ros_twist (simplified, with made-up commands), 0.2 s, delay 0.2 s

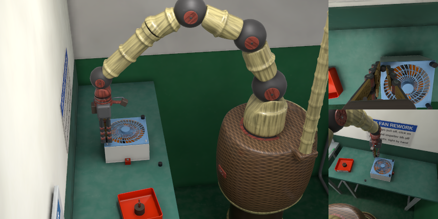R 608 -242 131, 0 1 -100, -27 -96 -1, 15. Base. Camera 962 1227 1344, -31 -75 -59, -92 38 0

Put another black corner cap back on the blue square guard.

twist: {linear: {x: 0.000, y: 0.003, z: -0.005}, angular: {x: 0.00, y: 0.00, z: 0.00}}
gripper: {position: 0.008}
cmd_vel: {linear: {x: 0.000, y: 0.000}, angular: {z: 0.00}}
